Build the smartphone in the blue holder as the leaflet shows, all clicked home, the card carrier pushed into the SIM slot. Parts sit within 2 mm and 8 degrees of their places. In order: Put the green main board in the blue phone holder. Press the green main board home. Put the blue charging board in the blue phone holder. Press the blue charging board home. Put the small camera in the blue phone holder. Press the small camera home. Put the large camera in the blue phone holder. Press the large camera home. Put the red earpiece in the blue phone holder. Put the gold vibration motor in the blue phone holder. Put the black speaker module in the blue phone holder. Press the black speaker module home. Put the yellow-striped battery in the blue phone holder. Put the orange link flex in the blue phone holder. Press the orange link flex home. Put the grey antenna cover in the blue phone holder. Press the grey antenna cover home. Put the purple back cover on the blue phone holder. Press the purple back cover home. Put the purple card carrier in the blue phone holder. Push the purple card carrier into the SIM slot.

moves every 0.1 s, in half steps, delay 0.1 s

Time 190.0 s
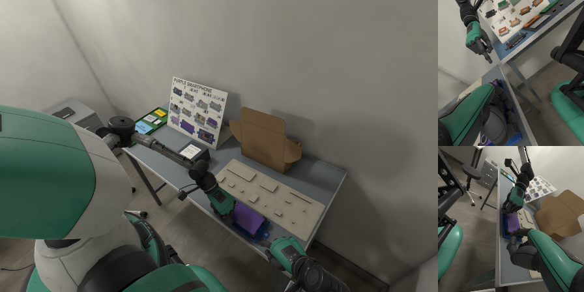C542 R516670302496599509459490591000t533578595i529610621m506540564r491538559l478537554e522581206 L476684343499600494427503568002t518466606i518442608m507456565r490459559l479459553e389608399

Re509460526
Re507464525 Lt499497499i501504498
R497502500502502501500e506470521
R485506505506508502500e502496504
R469516508511512502500e498524485 L500500500503498500500
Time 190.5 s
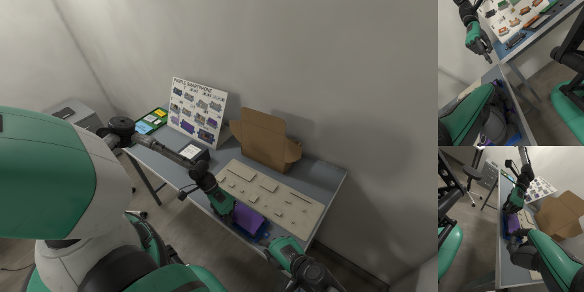C542 R516670303496599510461489591000t533578595i529610621m506540564r491538559l478537554e524573211 L476684343499600494427503568003t517467607i519442608m507456565r490459559l479459553e389608399

R454522510519518503500 L502500501
R443528514523524504500 L502500501500496500500
R439532518524526505500 L503498503500494500500
R435534520527526505500 L503500503500494500500
R435532520526526504500 L503500503500494500500
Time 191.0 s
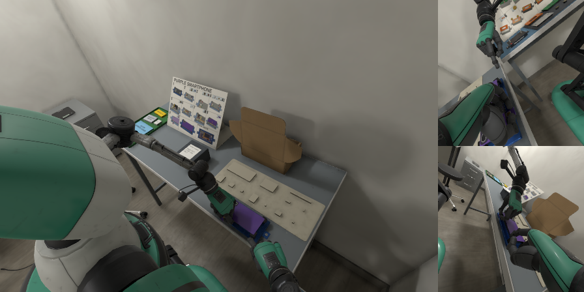C542 R504676306495596527477473593000t533578595i529610621m506540564r491538559l478537554e523585206 L476684344499600495425502566003t517467607i519442608m507456565r490459559l479459553e389608399

R436534519526526504500 L503500503500494500500
R433536529523524504500e410644454 L503500503501496498500
R428534540519520503500e409636479
R434526551511512502500e437610509 L502500501
R447520552506506502500 Lt499497498i500502498
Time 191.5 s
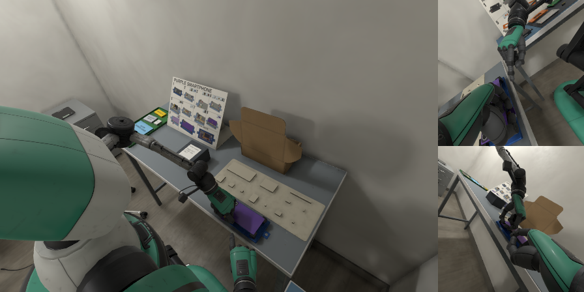C542 R486686314501588548499452588000t533578595i529610621m506540564r491538559l478537554e504620195 L477684344500600496422502563003t517467607i519442608m507456565r490459559l479459553e389608399

R461514545 Lm500500501
R470512538 Ll500500501
R482508527500498500500 Li501503498
R494502519 Li501504498
R501500508 Lm500500499l501500500
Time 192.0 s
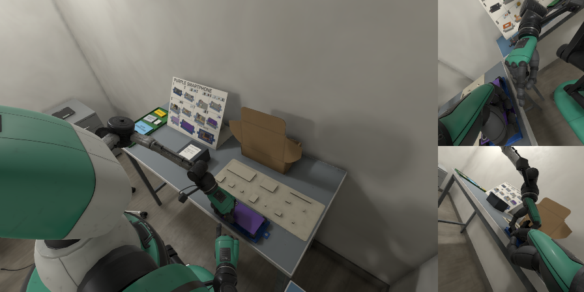C542 R476690326501587550502450587000t533578595i529610621m506540564r491538559l478537554e500635203 L477684344500600496422502563003t518467606i518442607m507456566r490459559l478459553e389608399

R503500503
hold
hold
hold
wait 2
R502498504
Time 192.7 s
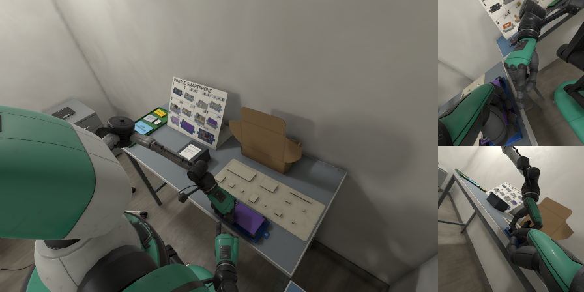C542 R476690327501587550501450587000t533578595i529610621m506540564r491538559l478537554e500636204 L477684344500600496422502563003t518467606i519442607m507456565r490459559l479459553e389608399

R503498505
R505498507
R505498507
R503500505
R503500505
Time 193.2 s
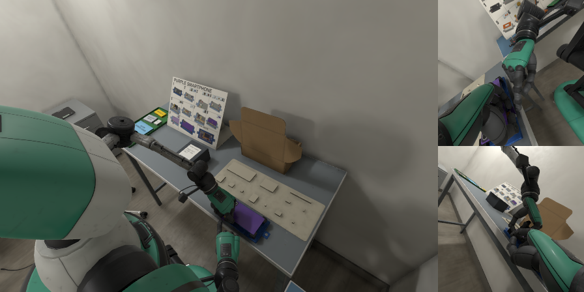C542 R477690328501587550501450587000t533578595i529610621m506540564r491538559l478537554e501636205 L477684344500600496422502563003t518467606i519442607m507456565r490459559l479459553e389608399

hold
R503500503
R503500503
R505498504
hold
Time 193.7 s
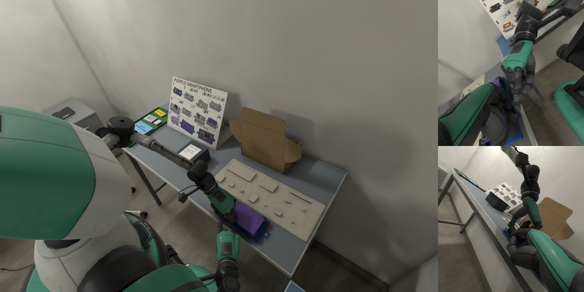C542 R477690329501587550501450587000t533578595i529609622m506540564r491538559l478537554e502637206 L477684344500600496422503563003t518467606i519442608m507456565r490459559l479459553e389608399

hold
Lt499496498i500503499r500499499
Ri499502499
Lt499497498
Ri498503499 Lt500499500i501501500r500501500
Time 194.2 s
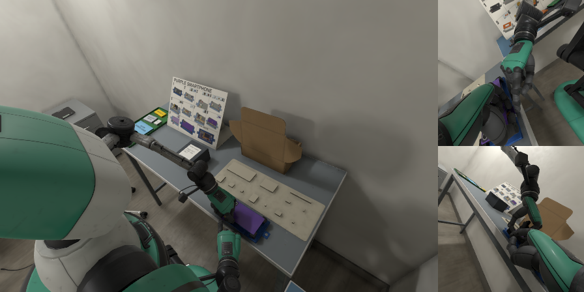C542 R478689329501587550501450587000t533578595i530608622m506540564r491538559l478537554e502637206 L477683344500600496422503563002t518466606i518442608m507456565r490458558l479459553e389608399

Lt500501500i500500499
Lt500502500i500499499
Ri498503499 Lt500503501i500497500
Ri498504499 Lt500504501i500497500
Lt500503500
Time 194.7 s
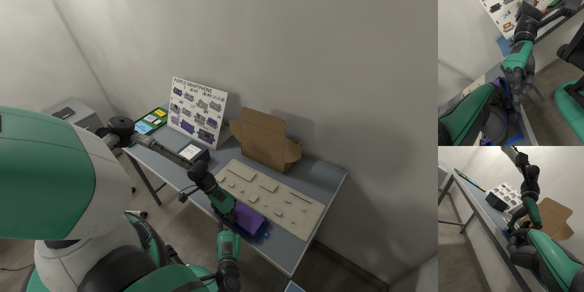C542 R478689329501587550501450587000t533578595i529609622m506540564r491538559l478537554e502637206 L477683344500600496422502563006t518468606i519439608m507456565r490459558l479459553e389608399

Lt499503500
R502500501i499504498 Li500499500
Ri499505498
Ri499504498
Lt499501500
hold
L500498500
L500486500
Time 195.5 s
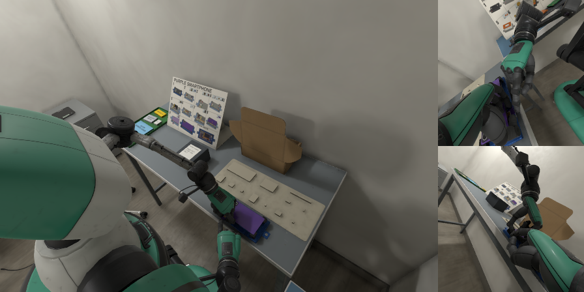C542 R478690329501587550501450587000t533578595i529610621m506540564r491538559l478537554e502637206 L477684344500600496422502563009t518471606i518438607m507456565r490459558l479459553e389608399

R502500501 L499472504
R502502501 L492460512t500499500i500499500m500500502r500500502l500500502
L482454524499498502500t500498500i499499500m500501505r500501504l500501504
R500500503 L468456546498496499500m500500506r500501504
R500500503i500498501 L454466566498492499500m499500506r500501505l501502503
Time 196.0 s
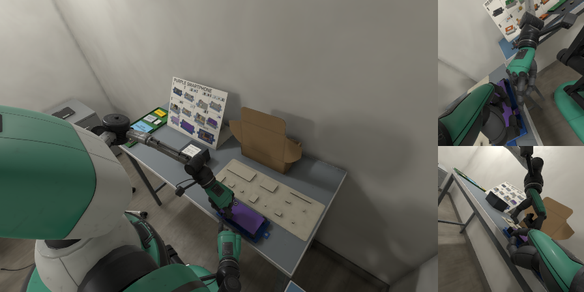C542 R478690329501587550501450587000t533578595i528613620m506540564r491538559l478537554e502637207 L475676347500600495422503562009t517470606i518437607m507456567r490459561l478459555e384604400

R502500504i501497501 L440480575498482496500r500500502l501501503e400478487
R500500506i501497501 L432492578498472490500r500500502l500500502e386476475
R502500504 L430498577498468490500m500500501l500500501
R503500505 L434498573497470492500m500500501r500500501
R506500505 L442498564498474493500r500500501
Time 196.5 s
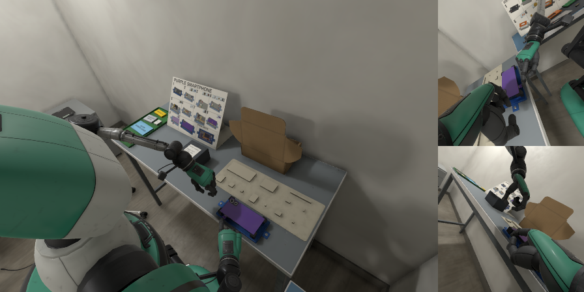C542 R478690330501587550502450587000t533578595i529610621m506540564r491538559l478537554e502637208 L460671367507600495412508546008t517469606i518437607m506457573r490460565l479461559e357598395

R506500505 L453500554500478494500
R506498505 L465500541500482494500
R505498507 L476500527500488497500
R505500507 L487500515500494500500
R506500505
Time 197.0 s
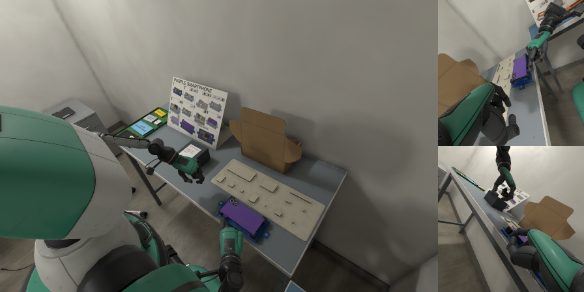C542 R480690332501587550502450587000t533578595i529610621m506540564r491538559l478537554e504638209 L448671381513599496405514529008t517469606i518436607m506457574r490460566l479461559e341596386

R505500504
R503500503
hold
Ri499502500
R502498501
Ri498502499
